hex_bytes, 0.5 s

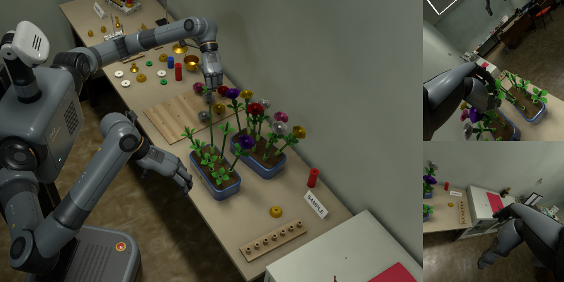R -109 1073 791, 0 100 0, 98 0 -19, 96, tips 17 -13 122, 29 106 123, 6 107 125, -18 107 121. L 8 1239 1311, 5 97 -25, -24 26 93, 10, tips 17 -27 123, 25 -63 124, 6 -45 64, -13 -42 56. Base. Camera 2333, 1 76 65, 100 -1 0

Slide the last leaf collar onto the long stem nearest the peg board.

8008008008008008000008008008008008008008008008008008008007FA81B9958287DD80DFFF800800800800800800800800800800800800800800800
